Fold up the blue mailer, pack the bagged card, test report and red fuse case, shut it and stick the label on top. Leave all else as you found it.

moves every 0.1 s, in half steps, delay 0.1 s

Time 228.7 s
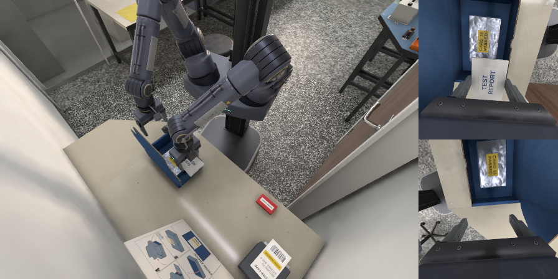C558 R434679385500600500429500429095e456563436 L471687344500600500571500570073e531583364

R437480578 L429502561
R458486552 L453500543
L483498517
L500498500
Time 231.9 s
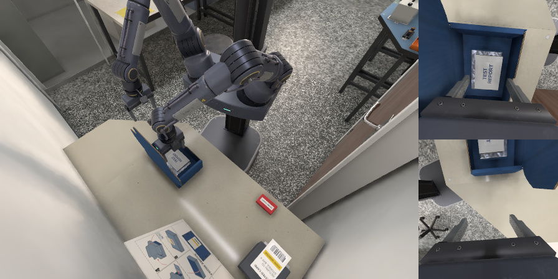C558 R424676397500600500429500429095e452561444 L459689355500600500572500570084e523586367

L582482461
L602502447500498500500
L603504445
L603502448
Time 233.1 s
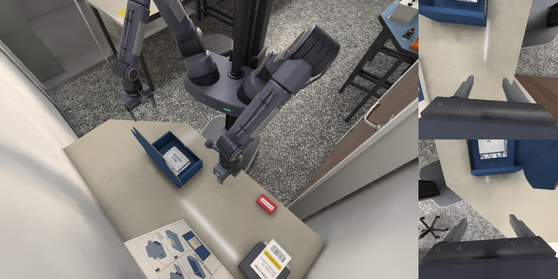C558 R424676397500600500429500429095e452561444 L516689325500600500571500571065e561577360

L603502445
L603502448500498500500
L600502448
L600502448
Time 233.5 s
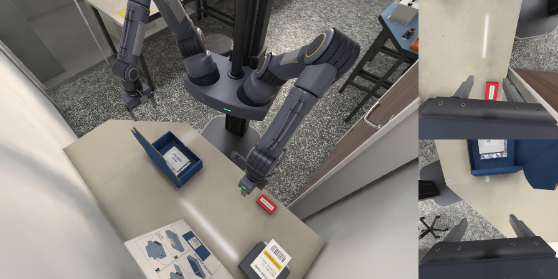C558 R424676397500600500429500429095e452561444 L540690312499600500570500571065e575579360

L593504452
L559502470499500498500
L523500490
hold
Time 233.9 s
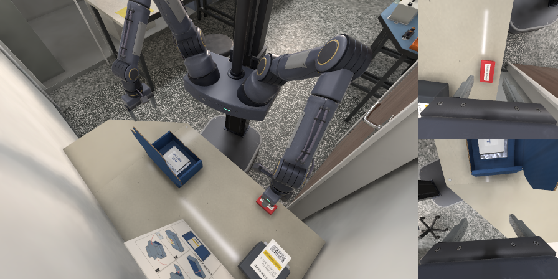C558 R425676397500600500429500429095e452561444 L553690305500600500570500571065e581582359

hold
hold
hold
L498498501
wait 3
L500534500
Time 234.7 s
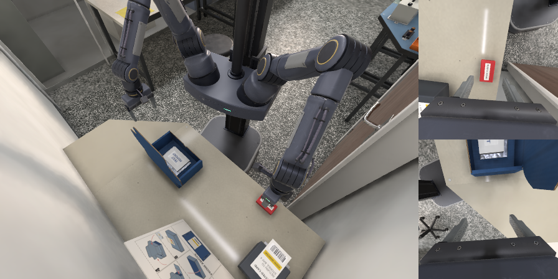C558 R424676397500600500429500429095e452561444 L553690305500600500570500571065e580581359

L500568497
L500584497500502500500
L502570499500502500476
L501550502
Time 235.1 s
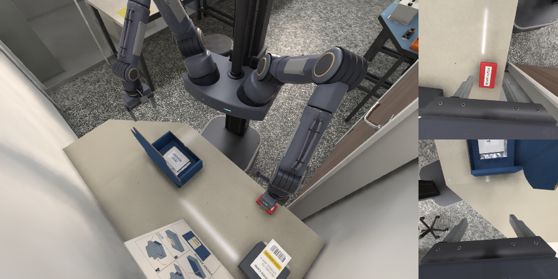C558 R424676397500600500429500429095e452561444 L553701304500600500570500571065e579587353

L500532503
L500514503
L500506503
hold
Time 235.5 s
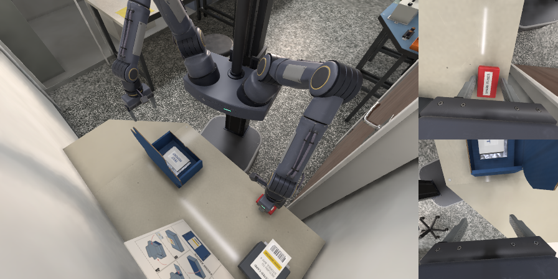C558 R424676397500600500429500429095e452561444 L553710304500600501571499571049e578592350

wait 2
L501500502498500501496
hold
L501498502
L501480502
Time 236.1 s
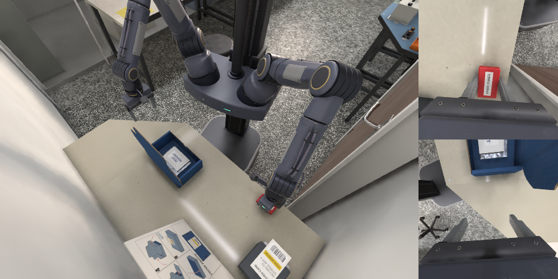C558 R424676397500600500429500429095e452561444 L553710304500600500571500571044e578592350

L495458504500500500490
L469436516
L444426530
L429422540
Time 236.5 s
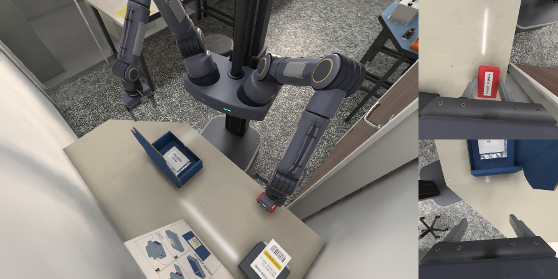C558 R424676397500600500429500429095e452561444 L549701306500600500571500571044e577585355

L424426544
L420444545
L411460547
L405476552
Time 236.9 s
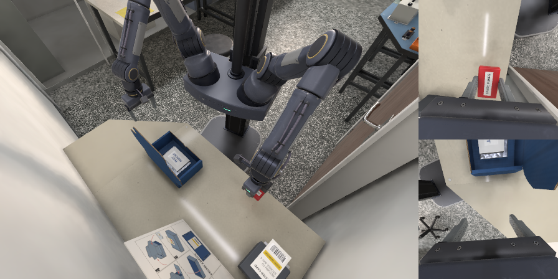C558 R424676397500600500429500429095e452561444 L536689313500600500571500571044e573579360

L404490554
L402498555
L404498554500502500500
L401498554
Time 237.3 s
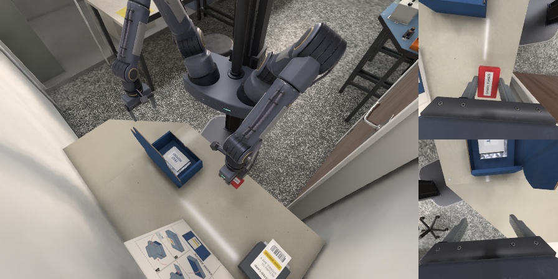C558 R424676397500600500429500429095e452561444 L516686324500600500571500571044e563577361

L404498551
L401500554
L404498554
L404498554
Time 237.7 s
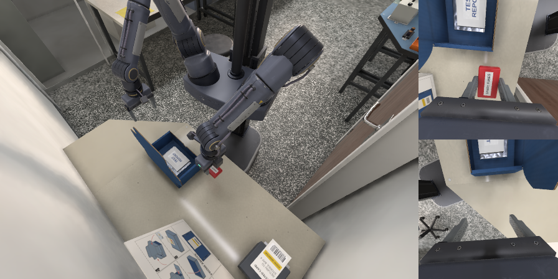C558 R424676397500600500429500429095e452561444 L496686334500600500571500570044e551578361

L405500552
L405502552
L405504552
L405504552
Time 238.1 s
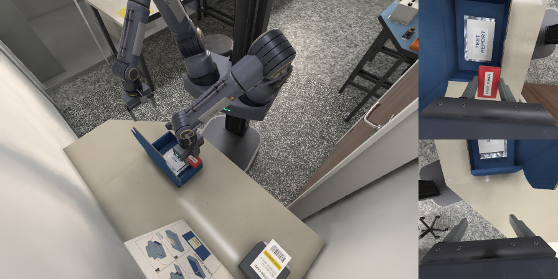C558 R424676397500600500429500429095e452561444 L476686345500600500571500570044e536581364

L410506549
L442504531
hold
L501498502
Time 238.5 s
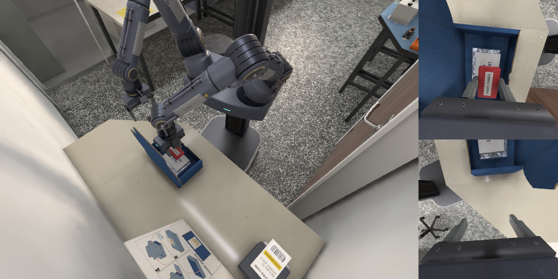C558 R424676397500600500429500429095e452561444 L459687355500600500571500570044e523585367

hold
hold
hold
L504498499
hold
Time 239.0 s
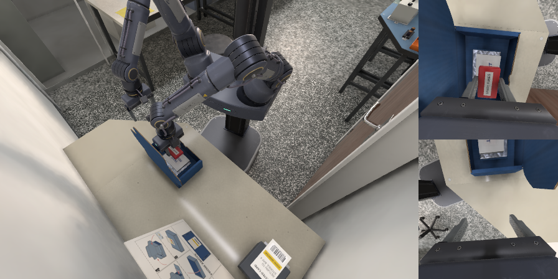C558 R424676397500600500429500429095e452561444 L459687355500600500571500570044e523585367

hold
L503500500
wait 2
L500526500500502500507
L497552500
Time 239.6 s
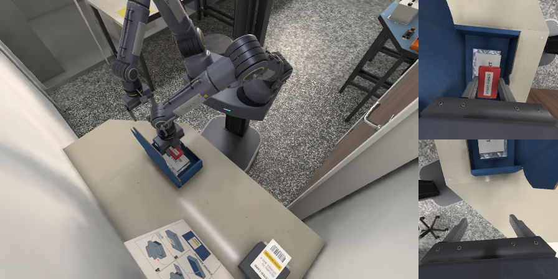C558 R424676397500600500429500429095e452561444 L459688354500600500571500570044e523585367

L500558500
L500546500
L503536500
L503532500500500500511
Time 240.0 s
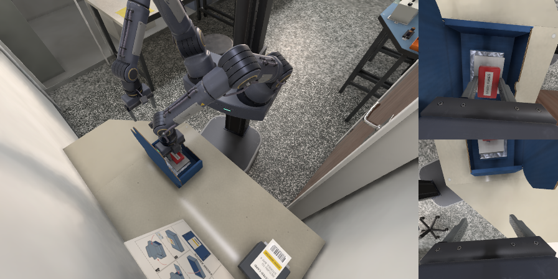C558 R424676397500600500429500429095e452561444 L458699354500600500572500569044e519591365

L501522502
L501514502
hold
L503500500
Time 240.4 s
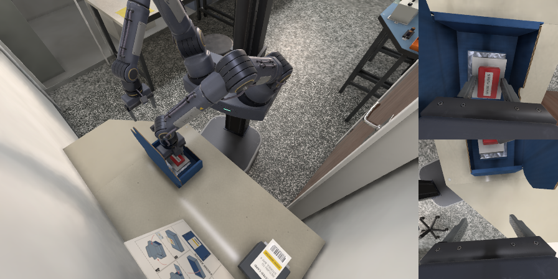C558 R424676397500600500429500429095e452561444 L458703354500600500572500570055e518594364

hold
L501496502
L501486502
L501474502
L501458502
L503446503
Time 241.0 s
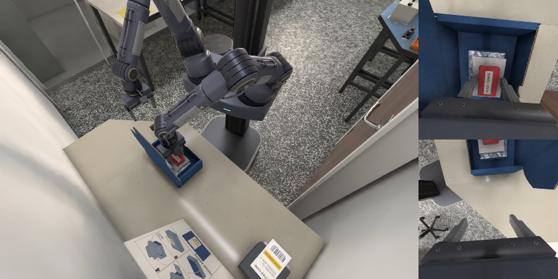C558 R424676397500600500429500429095e452561444 L458701354500600500572500570055e518592364

L507434505
L511426506500500500460
L515412503500500500460
L518396493500500500460
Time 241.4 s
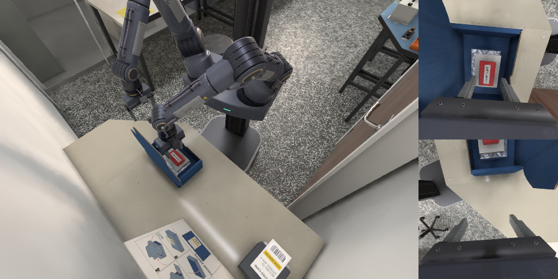C558 R424676397500600500429500429095e452561444 L459688355500600500572500570055e523585367

L517388483
L509394471
L483426446500500500460
L460460426500500500470
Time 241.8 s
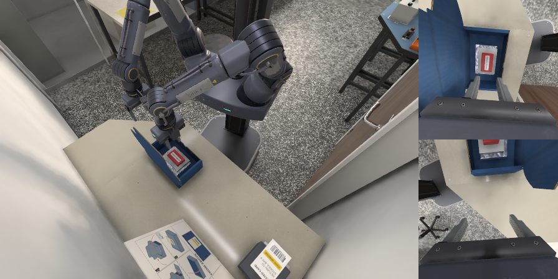C558 R424676397500600500429500429095e452561444 L462667351500600500572500569030e532577370

L464500446
L482516476
L496520495
L503518500
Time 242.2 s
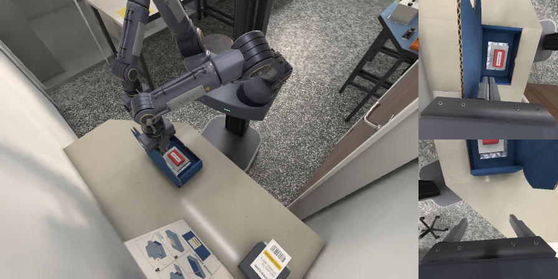C558 R424676397500600500429500429095e452561444 L455664341500600501572499569000e526584366

L509514508
L519514516
L524518522
L528522526
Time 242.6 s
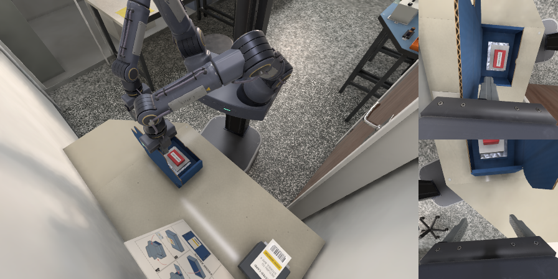C558 R424676397500600500429500429095e452561444 L456665342499600499572501569000e528582367

L532528528
L532536528
L528544526498498501500
L524556522492498507500
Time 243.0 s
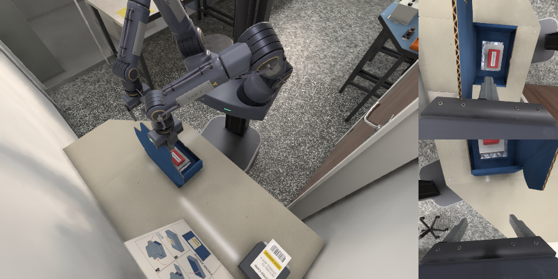C558 R424676397500600500429500429095e452561444 L461667347498600498572503569000e532579368

L519568516488500513500
L512566508480500520500
L499562496474500525500
R500498500500500500460 L490550488476500524500
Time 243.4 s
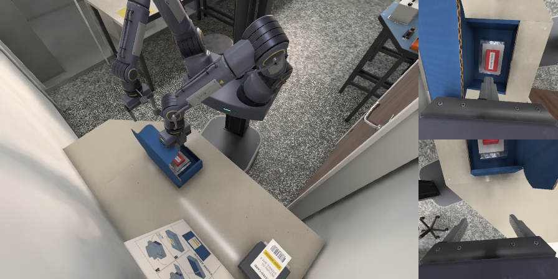C558 R424677397500600500429500429095e452562444 L464678349488599488571517569000e534576371

R485494486502500499460 L496512495495500507500
R471488472503500497460 L512466505515500487500
R464484465503502495460 L536438487520500480500
R465484462503500495460 L558434460518500482500
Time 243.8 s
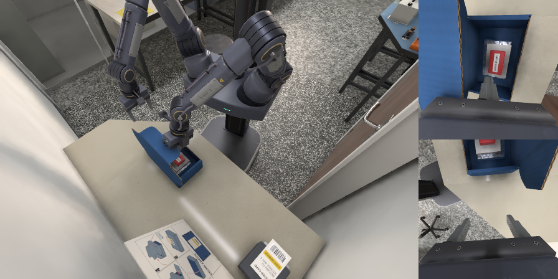C558 R421675394501600501429502429076e451563442 L464681348482597482569525568000e534575372

R463484463505500496460 L569444436515500484500
R463484463505500496460 L569460424517500486500
R463484463505502496460e486526459 L567474419517500486500
R465484462505500496460e488528458 L562484412514500485500
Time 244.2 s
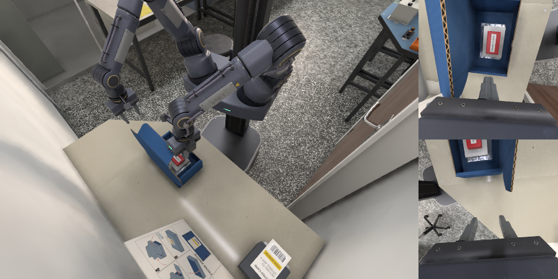C558 R413672387505600505429507430042e447567435 L476671337494600494571509569000e544575366

R480486459505500496473 L541492407514500485500
R498488454503500495500 L513498405514500485500
R514494459505500496500 L478502419512500487500
R527498467505500496500 L452504438511500488500
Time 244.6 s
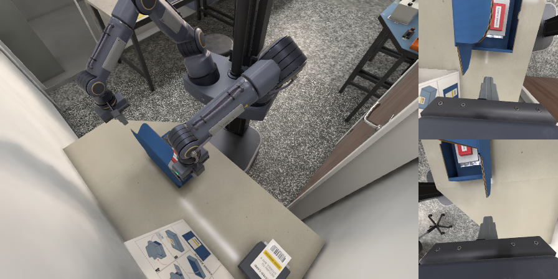C558 R409670378508599508429511430000e445572428 L484668318504600504572494570000e543584358

R529498475 L452504460506500492500
L473502481502500496500
R506498500
hold
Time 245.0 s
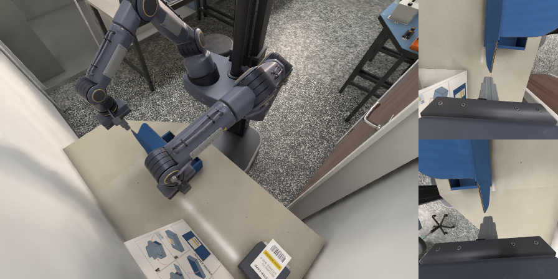C558 R413669372510599510429514431000e446574424 L476670308510599510571485569000e529598353

hold
R509500495 L496498511
R515498490 L493498519
R518498490 L491498521
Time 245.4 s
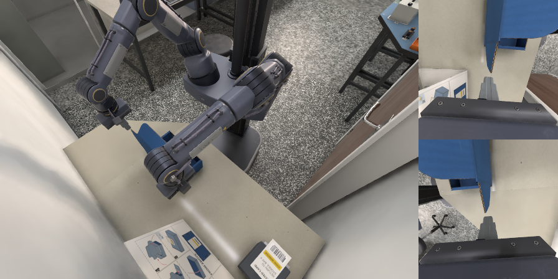C558 R413670372510599510429514431000e447574424 L476670309510599510571486569000e529598353

R512498492 L492500515
R510500494 L492500509
R509498495 L494498511
R514500501 L502498514
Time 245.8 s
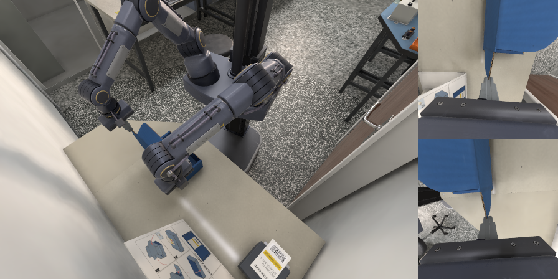C558 R416669370509599510429514431000e448574423 L474669311510599509571486569000e529597354

R521500506 L507500520
R529500512500500497500 L511500528503500500500
R535500513502500496500 L512500535506500498500
R543500510502498493500 L511500543507500496500
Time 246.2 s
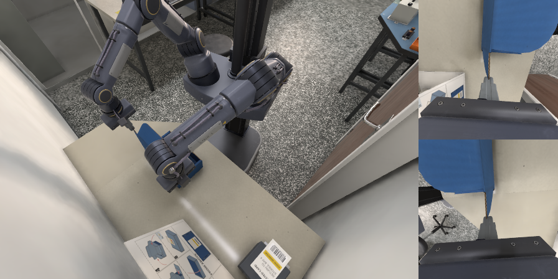C558 R418669372509599511429514431000e449573424 L476669314511599509571486569000e531594355

R549500508503498492500 L508500549509500495500
R551502504505500490500 L503500550509500495500
R547502499506500492500 L499502548508500493500
R544502493505500493500 L494502545506500495500
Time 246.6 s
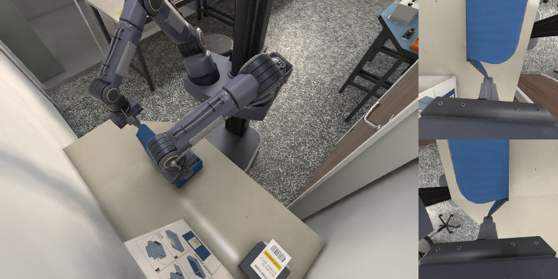C558 R426669374514598514430520431000e450572425 L478669322514598514570480569000e532591356

R543500489503500495500e517506483 L488502544505500496500
R538500483503500495500 L483500538505500496500
R535500483 L480500535
R530506495494500505500 L494506529497500505500
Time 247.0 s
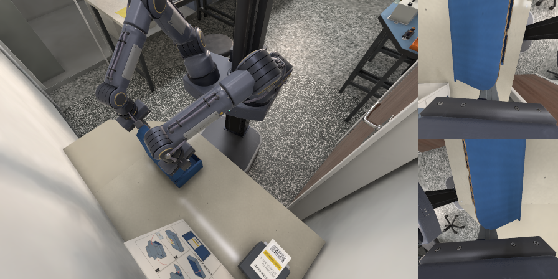C558 R435670371518597518431525432000e454573421 L476670331518597518569475568000e529590359

R526514512488500513500 L509514526488500513500
R524520522482500518500 L524520524482500518500
R522526523479500521500 L524526524479500521500
R520530520477500522500 L521532521477500522500
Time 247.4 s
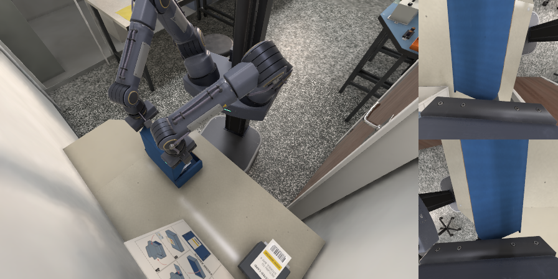C558 R439673373510599511430515430000e458569426 L477673335511599511570485569000e536584361

R518536518477500522500 L518536518477500522500
R517540517479500521500 L517538517479500521500
R516544515482500518500 L516540515482500518500
R512546514488500513500 L512542514488500513500
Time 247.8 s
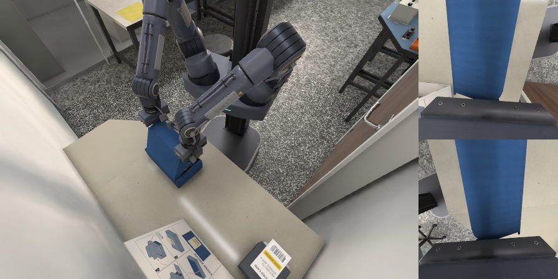C558 R443679376495600495429492430000e464564431 L481680339495600495571507570000e544576365

R508548509492500509500 L508544512492500509500
R502544506 L504540507
R502532506 L504534505498500501500
R498494510 L507528502
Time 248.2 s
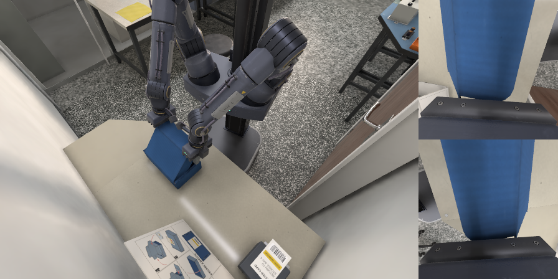C558 R445688379488598488430483430000e469566427 L483689341488599488570517569000e543576366

R493452514500500500540 L510522499
R492422509503500497540e498468559 L509514498
R494412502508500493540e493474556
R501414489508500491540e491482542
